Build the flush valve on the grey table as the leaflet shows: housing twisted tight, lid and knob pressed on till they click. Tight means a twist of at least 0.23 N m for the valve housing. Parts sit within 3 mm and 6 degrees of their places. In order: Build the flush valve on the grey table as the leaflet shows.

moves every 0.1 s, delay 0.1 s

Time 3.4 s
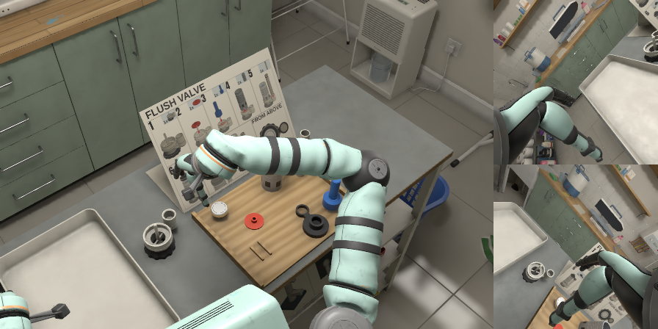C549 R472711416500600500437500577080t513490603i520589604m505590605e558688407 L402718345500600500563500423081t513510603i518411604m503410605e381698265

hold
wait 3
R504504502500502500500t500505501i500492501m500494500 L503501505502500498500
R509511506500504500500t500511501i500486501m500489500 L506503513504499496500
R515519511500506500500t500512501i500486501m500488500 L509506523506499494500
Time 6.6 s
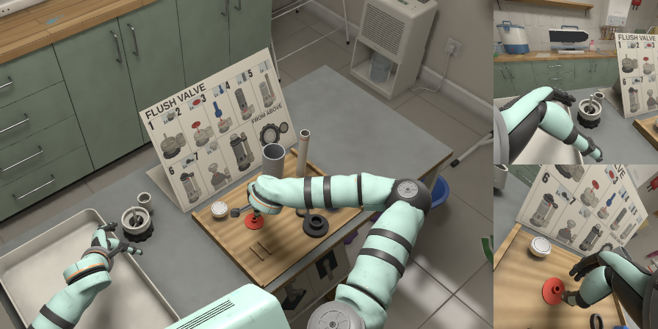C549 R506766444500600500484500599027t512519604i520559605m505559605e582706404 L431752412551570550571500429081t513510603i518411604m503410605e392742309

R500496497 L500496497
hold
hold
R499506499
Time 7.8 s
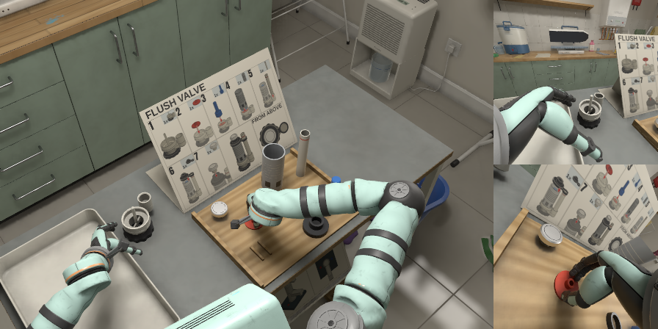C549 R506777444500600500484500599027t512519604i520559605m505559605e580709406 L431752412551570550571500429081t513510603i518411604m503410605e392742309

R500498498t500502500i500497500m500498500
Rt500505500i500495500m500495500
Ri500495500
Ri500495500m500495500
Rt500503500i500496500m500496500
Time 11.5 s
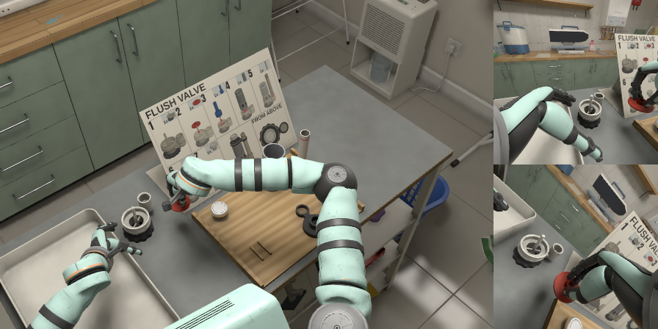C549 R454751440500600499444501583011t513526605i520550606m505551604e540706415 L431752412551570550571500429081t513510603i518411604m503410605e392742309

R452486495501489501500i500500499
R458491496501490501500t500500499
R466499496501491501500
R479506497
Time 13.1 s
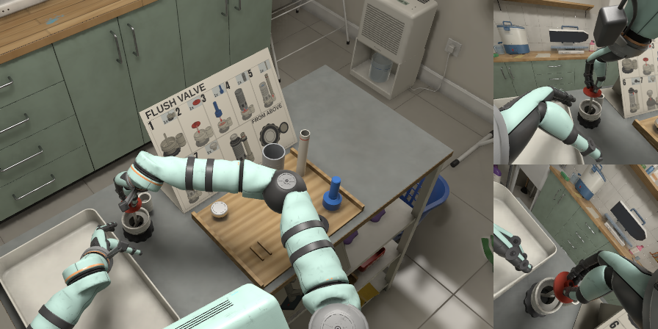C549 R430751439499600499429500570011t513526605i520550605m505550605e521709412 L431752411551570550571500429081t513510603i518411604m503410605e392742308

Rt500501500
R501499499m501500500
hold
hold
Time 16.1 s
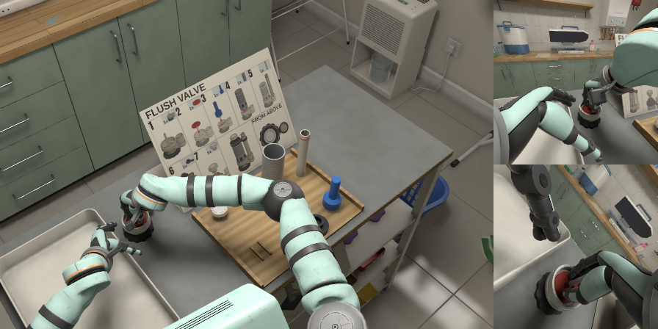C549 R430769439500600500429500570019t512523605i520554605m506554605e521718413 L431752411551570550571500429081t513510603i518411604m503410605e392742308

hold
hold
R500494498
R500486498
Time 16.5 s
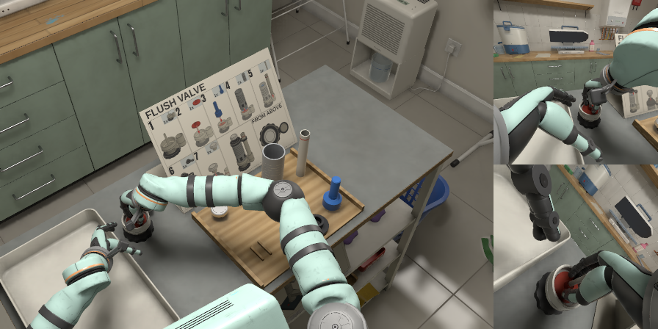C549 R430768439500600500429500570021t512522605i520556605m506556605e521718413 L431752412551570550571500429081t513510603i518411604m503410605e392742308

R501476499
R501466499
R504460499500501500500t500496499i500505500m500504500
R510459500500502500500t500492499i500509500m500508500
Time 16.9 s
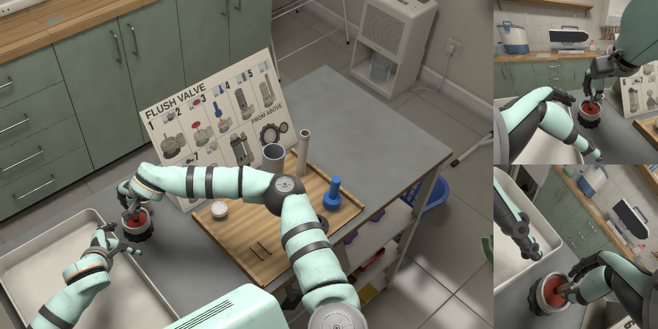C549 R431753439500600500430500571025t512521605i520558605m506558605e522710413 L431752411551570550571500429081t513510603i518411604m503410605e392742308

R522467502500505500500 L498499502500501500500
R538480505500509500500t500495500 L493500508500502501500
R549490507500511500500e538496506 L486500517500505502500
R553495507499512499500 L479501527499508502500
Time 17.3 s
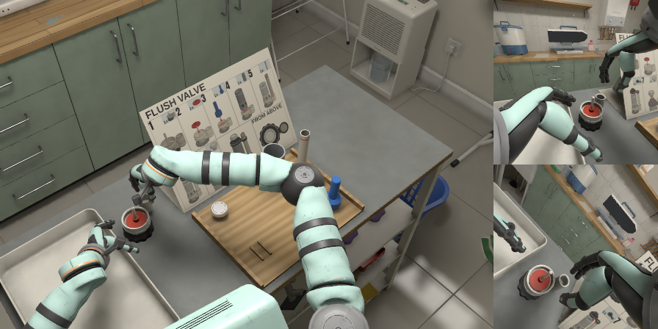C549 R448745442499600501440499580037t512514604i520565605m506564605e535705414 L426753417553571547566500425081t513510603i518411604m503410605e393741310

R554496507499513499500 L477506534498509502500
R553496507500513499500 L482514538498508502500
R554496507500513499500 L494520534500506502500
R554496507499512499500 L509523523501503501500
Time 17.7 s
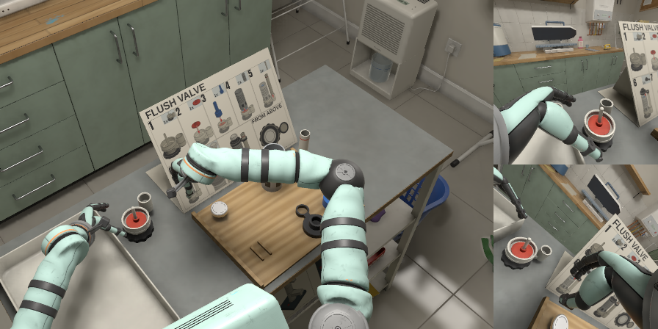C549 R468744445499600501455499589038t512514604i520565605m506564605e554702413 L420759431556573539557499418081t513510603i518411604m503410605e402738321

R554496506499512499500 L517524514
R553496506500513499500 L517521510
R553496506500513499500 L515517508
R552496506499513499500 L512514506
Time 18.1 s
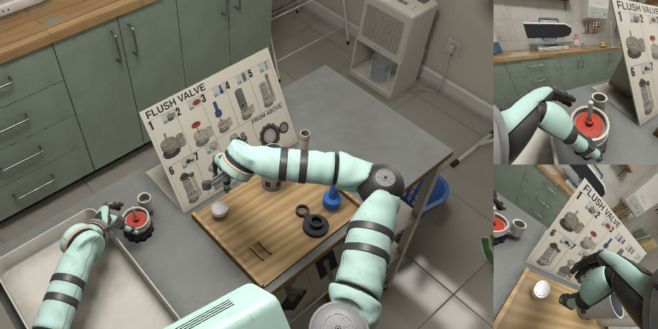C549 R492743448499600501472499596038t512514604i520565605m506564605e572700407 L427769437556573539557500418081t513510603i518411604m503410605e410742327

R552496507499513499500 L508509503t500495501i500505501m500506500
R553496507500512499500 Lt500489501i500511501m500511500
R553495506500512499500 Lt500489501i500512501m500512500
R553495506500513499500 L500498498t500495500i500505500m500505500
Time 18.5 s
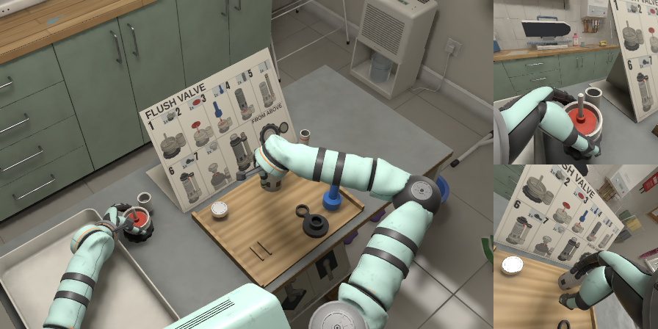C549 R516741452500600500491500600038t512514604i520565605m506564605e587699398 L429771439556573539557500418068t513501605i518421606m503420605e412743328

R553496507500513499500 Lt500498500i500499500m500505500
R552495507500512500500 Lt500490501i500505501m500502500
R552495506500512500500 Lt501479501i500513501m500506500
R552495506500513499500 Lt501470498i499519500m500509499
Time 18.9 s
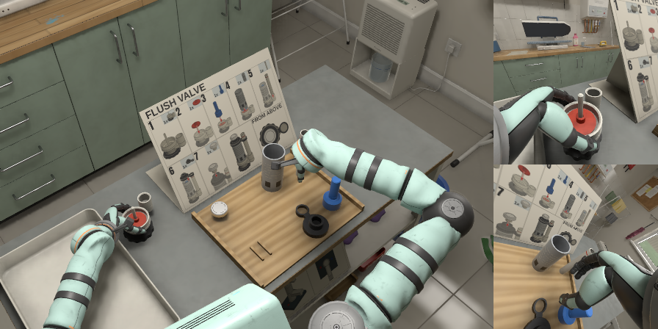C549 R539740455499600500510500600038t512514604i520565605m506564605e598698386 L429771439556573539557500418064t513499605i518422606m503422605e412743328

R548498506500512499500 Lt501472498
R541504505500510499500 Li499519499m500510499
R528509502500507499500
R514512500
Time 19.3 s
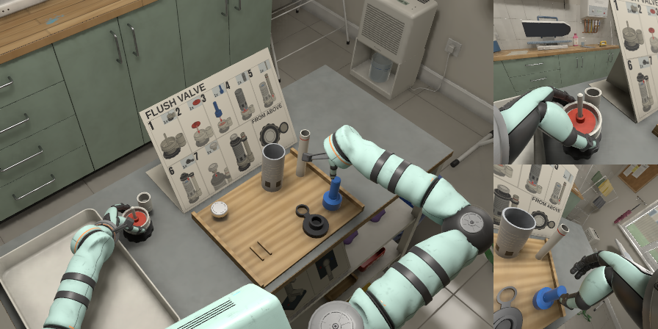C549 R557742458500600500525500597038t512514604i520565605m506564605e603697379 L429771439556573539557500418062t513498605i518423606m503423605e412743328

R504509499500501500500
R501503499
Re499504504
hold
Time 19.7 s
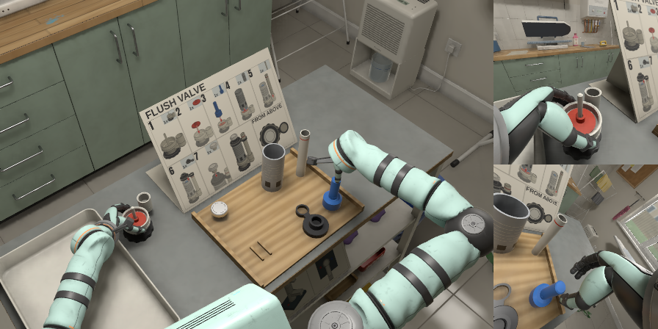C549 R558745458500600500526500597038t512514604i520565605m506564605e603698379 L429771439556573539557500418062t513498605i518423606m503423605e412743328

R499498498
hold
hold
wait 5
R499505499
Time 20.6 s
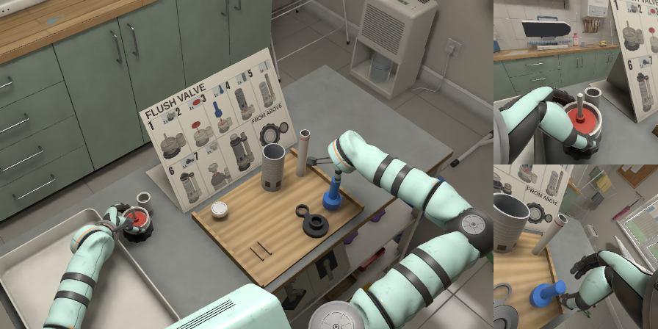C549 R558745458500600500525500597038t512514604i520565605m506564605e604698379 L429771439556573539557500418062t513498605i518423606m503423605e412743328

R499513499
R499517499
R499517499
R499516499
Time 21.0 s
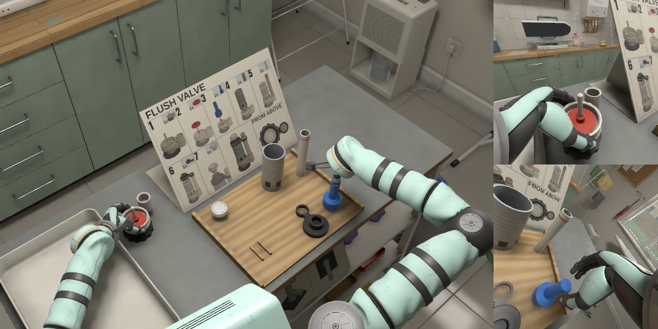C549 R558752458500600500525500597038t512514604i520565605m506564605e603699380 L429771439556573539557500418062t513498605i518423606m503423605e412743328

R500512498
R500506498
hold
hold
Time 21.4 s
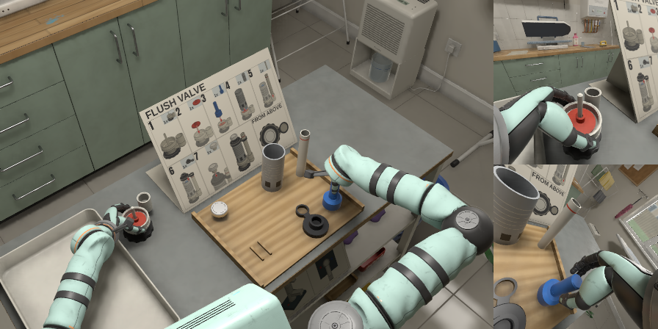C549 R558757458500600500525500597038t512514604i520565605m506564605e603699381 L429771439556573539557500418062t513498605i518423605m503423605e412743328

Rt500503500i500497500m500497500
Rt500509500i500492500m500491500
Rt500502500i500498500m500499500
Rt501507499i499497500m499497499
Rt500503500i500496500m500496500
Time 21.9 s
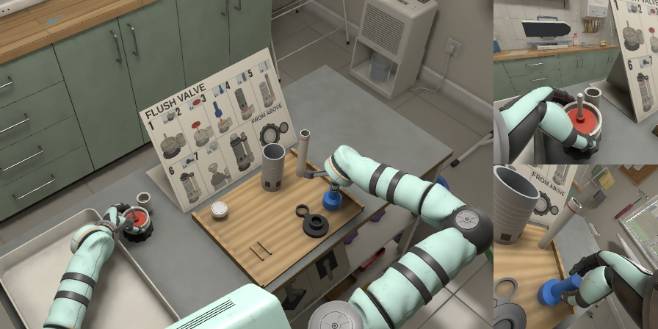C549 R558757458500600500525500597028t512519604i520560605m506560605e603699381 L429771439556573539557500418062t513498605i518423605m503423605e412743328

Rm500495500
Rt500503500i500495500m500495500
Rt500501500i500499500m500499500
Rt501508498i499497499m500496498 Lt500473498m502510500
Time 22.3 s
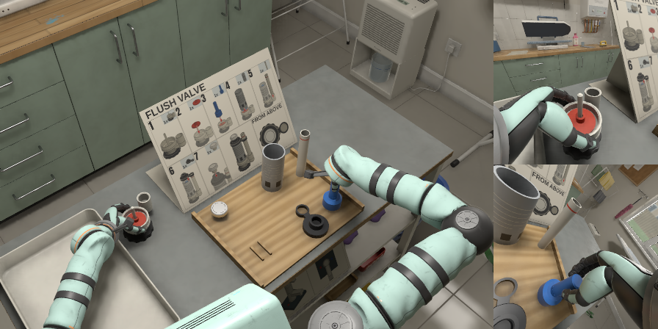C549 R558757458500600500525500597020t513522604i520555605m506555605e603699381 L429771439556573539557500418062t513498605i518423605m503423605e412743328

Rt501514496i499494498m500494497
R500497499t501515495i499493498m499493497
R500491498i499493498m499493498
R500485498t501514496
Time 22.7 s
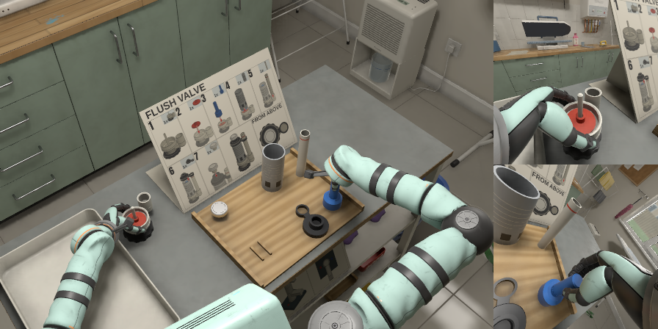C549 R558756458500600500525500597017t513525604i520555605m505555605e603699380 L429771439556573539557500418063t513498605i518423606m504423605e412743328

R500479498m500492497
R500475498
R500477499
R500483499
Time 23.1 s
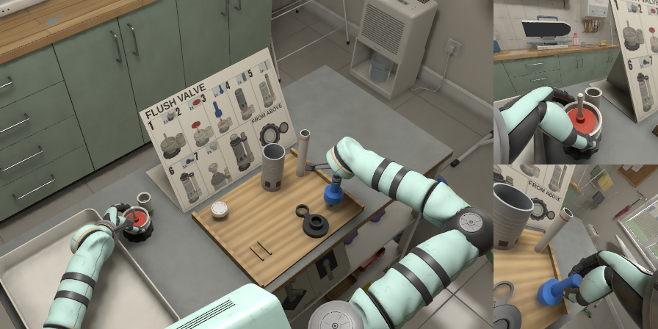C549 R558748458500600500525500597017t513525604i520554605m505555605e603698379 L429771439556573539557500418063t513498605i518423606m504423605e412743328

R499491498
R499496498
hold
hold
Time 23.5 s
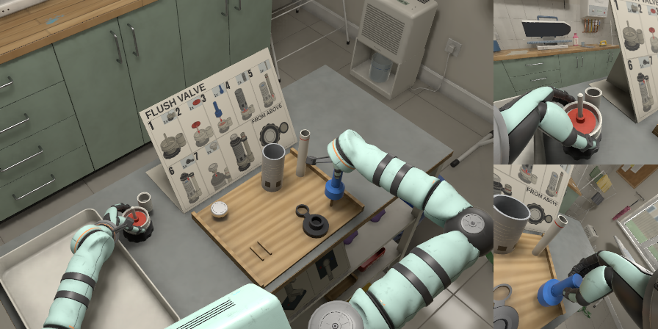C549 R558745458500600500525500597017t513525604i520554605m505555605e603698379 L429771439556573539557500418063t513498605i518423606m504423605e413743328

R493496497500498500500 L507495493500499500500
R485495494500496500500 L514493487500498500500
R475493489500493500500 L520494481500496500500
R466491486501490500500 L526496476500494500500
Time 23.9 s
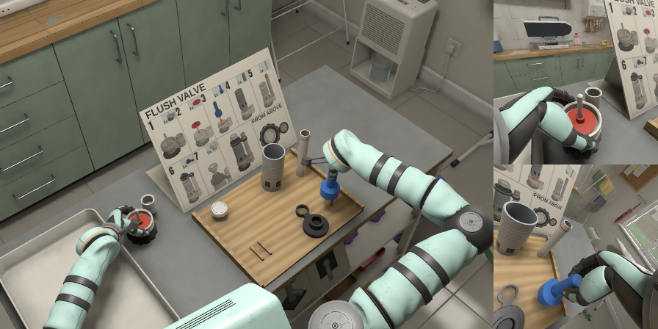C549 R551744456500600499519501598017t513525604i520554605m505555605e602698381 L435770435555573541560500420063t511498605i518423606m504423605e409745325

R459490484501488500500 L528498474500493500500t503473497m500510499
R454490482500487500500 L529498476500493500500e498511494
R452489482500487500500 L526498479500494500500e501509496
R452489482500486501500 L522499481500495500500e503509497
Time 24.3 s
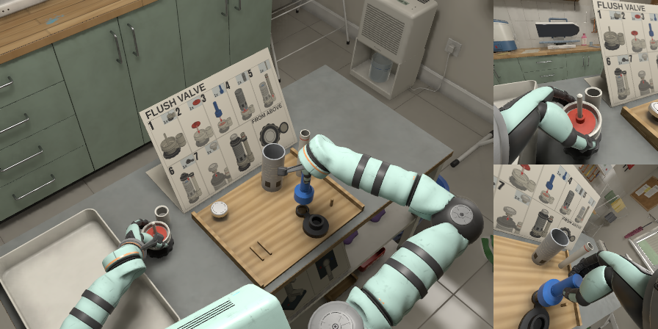C549 R529739448501600501498499600017t513525604i520554605m505555605e597698388 L448770424549573547569500428062t512498605i518423606m504423605e407750321

R451489481500486501500t500513496 L515501486500497500500
R451489481500486500500 L509503491t503475499i498517500m500509500
R451489481500486500500e473498522 L504501495t503477499i498515500m500508500
R452489482500486501500 Lt502478499
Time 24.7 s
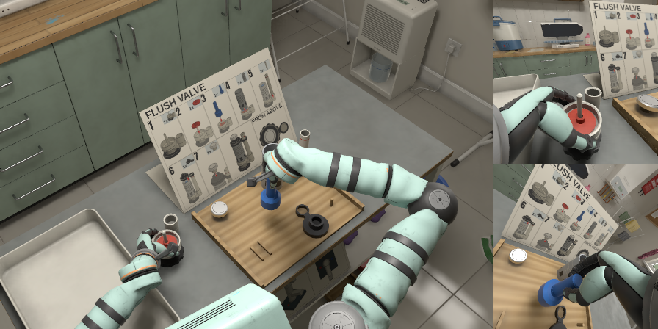C549 R510736441501600501479500598017t512525604i520554605m505555605e587698397 L451771421548573548571500429063t513498605i517423606m503423605e408753320

R452488481500486501500 Li499515500
R452489481500486501500 Lt501477499
R452489481500486500500
R452489482500486500500
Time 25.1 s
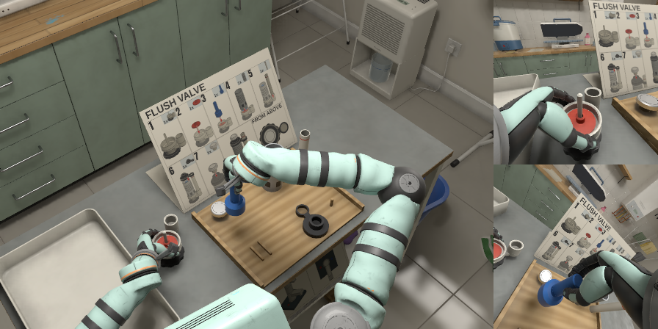C549 R488732434500600500458500591017t512525604i520554605m505555605e572696406 L451771421548573548570500429063t513498605i517423605m503423605e408753320

R452489482500486501500
R452489481500486501500
R452489481500486501500
R453490482501487501500
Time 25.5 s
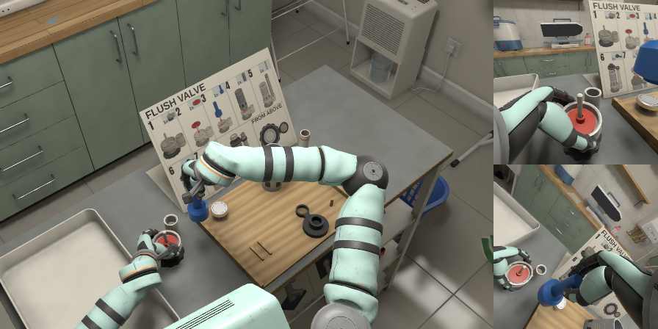C549 R466727426500600500440500580017t512525604i520554605m505555605e555695411 L451771421548573548570500429063t513498605i517423605m503423605e408753320

R459496484501489501500
R468502487500491501500 Lt501476498i500516500m501508499
R481508492500494501500
R493511496
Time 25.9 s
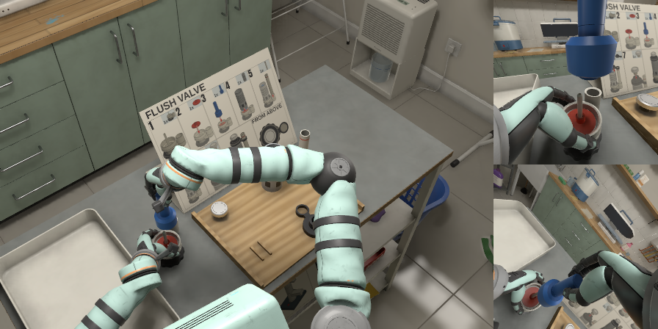C549 R452729421500600500430500571017t512525604i520554605m505555605e543696412 L451771421548573548570500429063t513498605i518423606m503423605e408753320

R499507498
Lt501478499i499515500
Lt501479500i499514500m501507500
Lt501480500i499513500
Lt501481500m501506500
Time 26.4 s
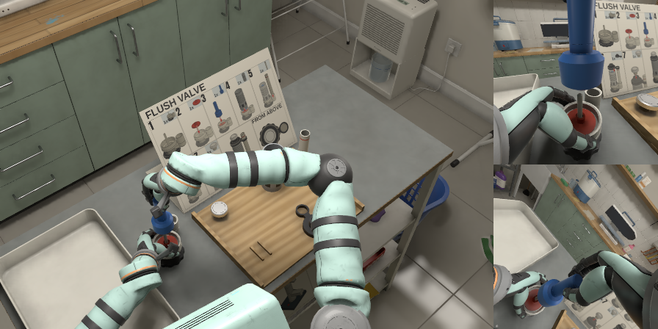C549 R452731421499600500429499571017t512525604i520554605m505555605e543697412 L451771421548573548570500429063t513498605i518423606m503423606e408753320

Lt501477499i499515500m500508500
Lt501473498i499517500m500509500
Li499518500
Lt502472498m501509499
hold
R500499498
R500503498
R500507498
R500507498
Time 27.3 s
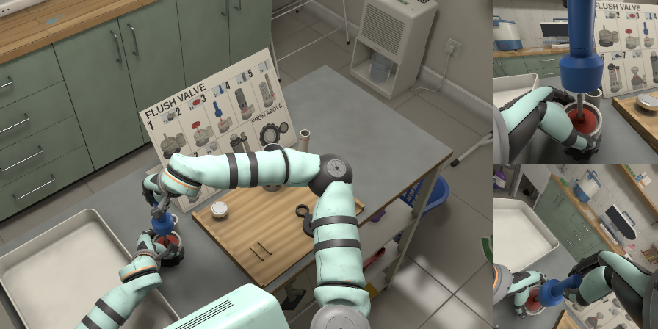C549 R452733421499600500429499571017t512525604i520554605m505555605e543698413 L451771421548573548570500429063t513498605i518423606m504423605e408753320

R500507498
R500510498
R500512498
R500515498
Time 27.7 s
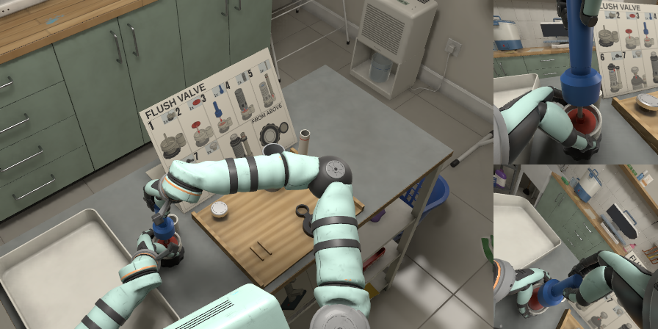C549 R452738421499600500429499571017t512525604i520554605m505555605e543700413 L451771421548573548570500429063t513498605i518423606m504423605e408753320

R500517498
R500515499
R500512499
R500506498500499500500
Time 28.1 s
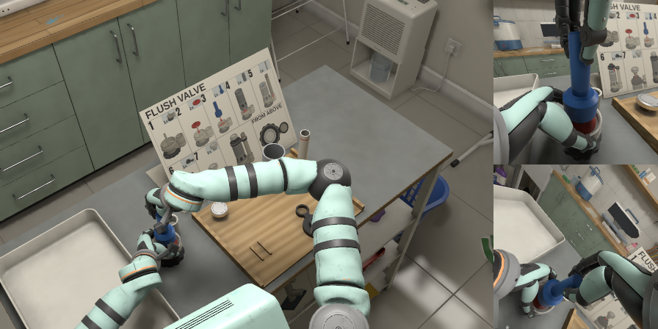C549 R452746421499600500429499571017t512525604i520554605m505555605e543703414 L451771421548573548570500429063t513498605i518423606m504423605e408753320

hold
hold
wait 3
Rt500510497i500495499m500494498
Rt500503499i500498499m500498499
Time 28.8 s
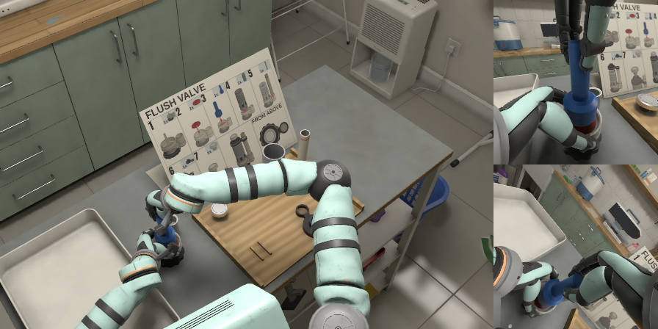C549 R451746421499600500429499570017t512525604i520554605m505555605e543704414 L451771421548573548570500429063t513498605i518423606m504423605e408753320

Rt500499500i500501500m500501500
Rt500499500i500502500
Rt500499500i500502500m500502500
Rt500498500i500503500m500503500
Rt500495500i500505500m500506500
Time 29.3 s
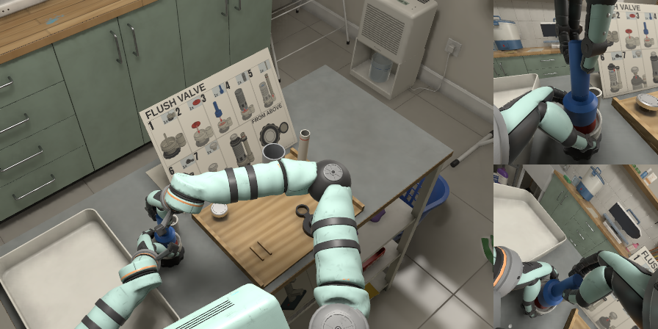C549 R451746421499600500429499570022t512522604i520557605m505557605e543704414 L451771421548573548570500429063t513498605i518423606m504423605e408753320

hold
Rt501496500i500504500
hold
R500497498
R500490499
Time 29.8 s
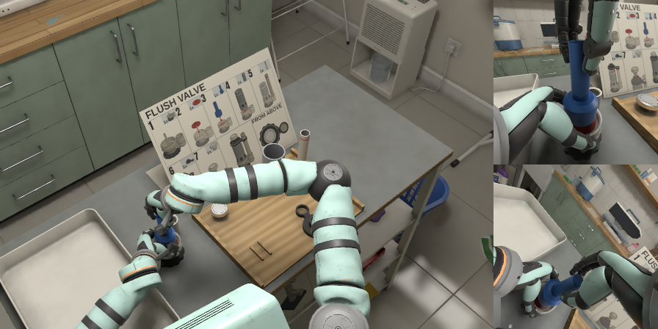C549 R451746421499600500429499570032t513517604i520562605m505562605e543703414 L451771421548573548570500429063t513498605i518423606m504423605e408753320

R501482500500501500500t500496500i500503500m500503500
R507476504501504500500t500491500i500509500m500509500
R516475511501507500500t500486500i500514500m500514500
R528483522500512500500t500483500i500516500m500517500
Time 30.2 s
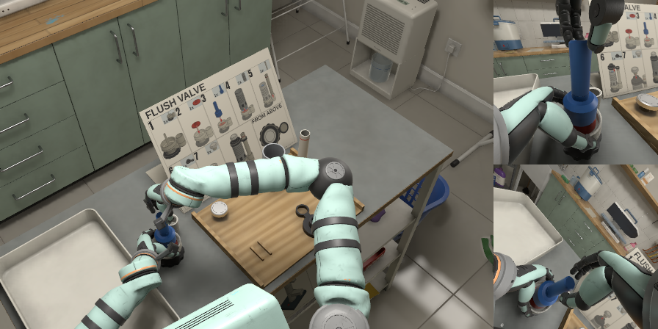C549 R454738423499600501432499573043t513512604i520567605m505568605e546699413 L451771421548573548570500429063t513498605i518423606m504423605e408753320

R537493530500517500500t500486500i500512500m500513500
R542497534500519500500i500508500
R542498534500519500500t500496500
R542498534500519499500
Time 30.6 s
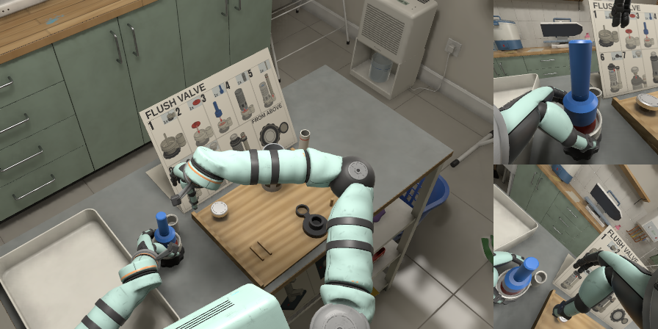C549 R473735438499600500455499590074t513496604i520583605m505583605e559698411 L451771421548573548570500429063t513498605i518423606m504423605e408753320

R542498534500519499500
R541497533500519499500
R541497533500519499500
R542498534500519499500
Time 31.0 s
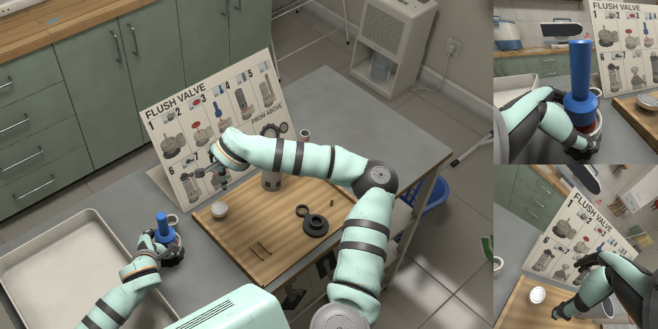C549 R489735452499600500479500598075t513496604i520583605m505583605e567698408 L451771421548573548570500429063t513498605i518423606m504423605e408753320

R542498534501519499500
R541497534501519499500
R540498533501519500500
R536502529501517500500
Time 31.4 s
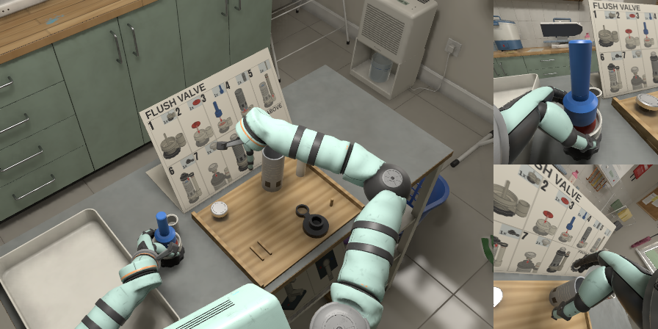C549 R508735468500600499509501600075t513496604i520583605m505583605e572699407 L451771421548573548570500429063t513498605i518423606m504423605e408753320

R528507522500513499500
R517511513501508499500
R506513504
R501508500501501500500
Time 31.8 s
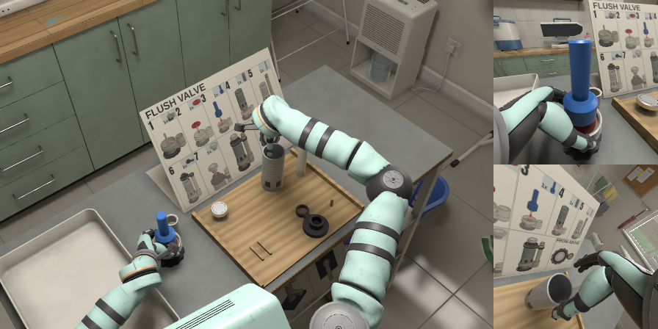C549 R518739477500600500525500597075t513496604i520583605m505583605e572701407 L451771421548573548570500429063t513498605i518423606m504423605e408753320

Lt503472497m500509499
hold
hold
hold
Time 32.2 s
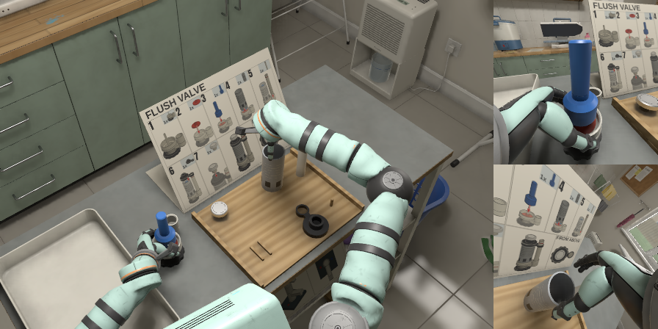C549 R518741477500600500526500597075t513496604i520583605m505583605e572701407 L451771421548573548570500429062t514498605i518423606m503423605e408753320

R500505498 Lt502474498
R500513498 Lt502476499i498517500m501508500
R500517498
R500517499
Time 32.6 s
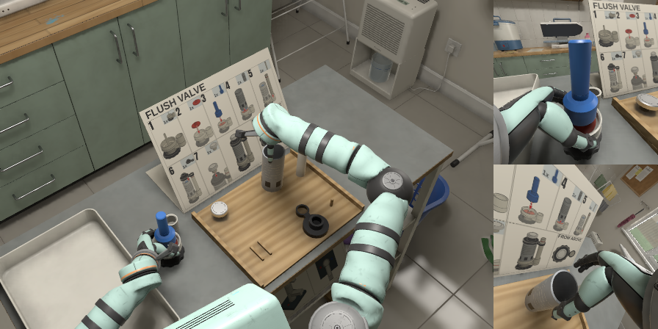C549 R518745477500600500526500597075t513496604i520583605m505583605e573703408 L451771421548573548570500429063t514498605i517423606m503423605e408753320

R500515499
R500512498 Lt501473498i499518500m500509500
R500505498
R500500498
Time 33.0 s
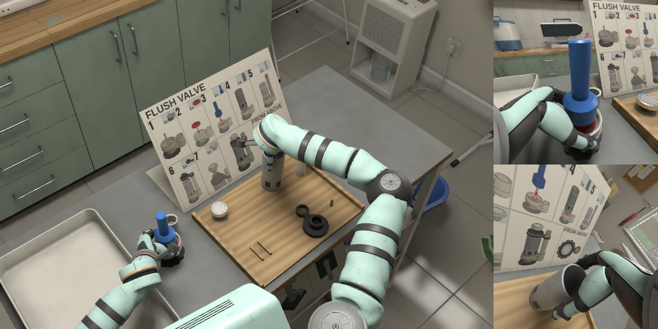C549 R518752477500600500525500597075t513496604i520583605m505583605e573705408 L451771421548573548570500429063t514498605i517423606m503423606e408753320

hold
Rt500504500i500496500m500497500
Rt500510500i500491500m500491500
Rt500513500i500487500m500488500
Rt500505500i500498500m500496500
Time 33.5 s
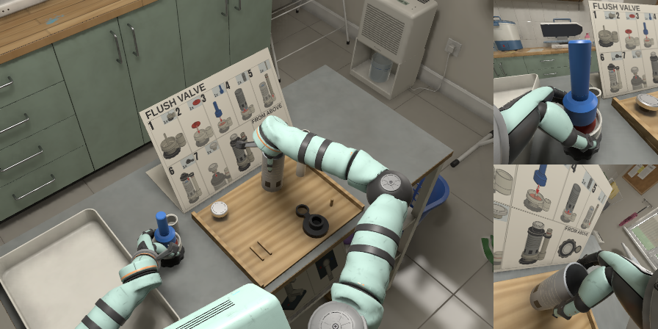C549 R518752477500600500526500597063t513502604i520577605m505577605e573705408 L451771421548573548570500429063t513498605i517423606m503423606e408753320

Rt500509500i500496500m500496500
Rt501519499i499491500m500493499
Rt502528496i499485500m500487498
Rt502527495i499485499m500486497
R499497499t502528495i498484499m500485498
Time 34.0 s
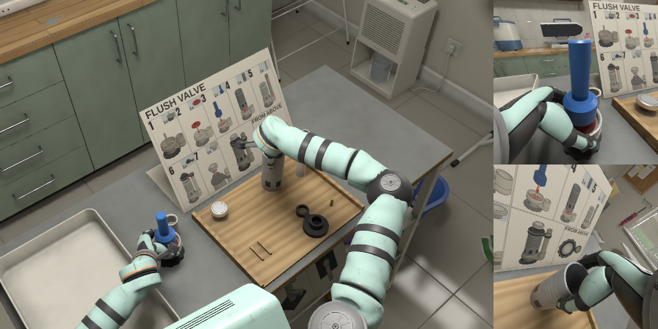C549 R518752477500600500526500597053t513508605i521574605m505573605e573705408 L451771421548573548570500429063t513498605i517423606m503423606e408753320

R499491499 Lt500473497m501509499
R500485498
R500478498
R500474498
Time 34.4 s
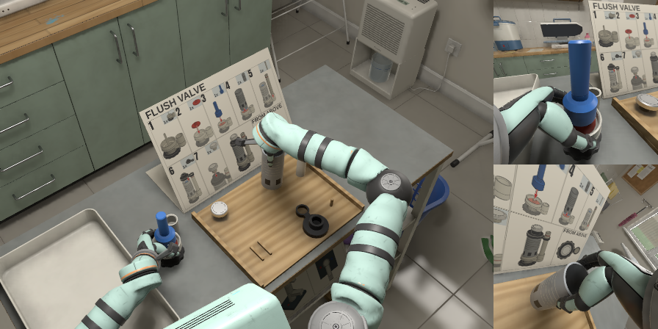C549 R518748477500600500526500597052t513508605i520573605m505573605e573703408 L451771421548573548570500429063t512498605i517423606m503423605e408753320

R500477498t501526495i499486499m500487497
R500483498 Lt501475498
R500491498m500487498 Lt501476499i500517500
R500496499t501525496i498487499m500488498
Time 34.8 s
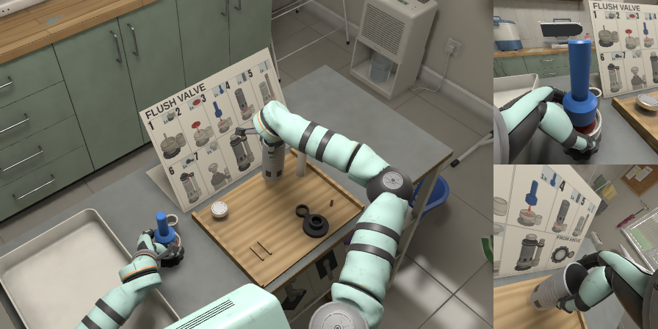C549 R518740477500600500525500597052t513508605i521573605m505573605e572701407 L451771421548573548570500429063t512498605i517423606m503423605e408753320

Rt502524496 Lt501477499i499516500m501508500
Rt502523496i498488499m500489498
R499497497t502522497 Lt501474498i499517499
R494495493500498500500
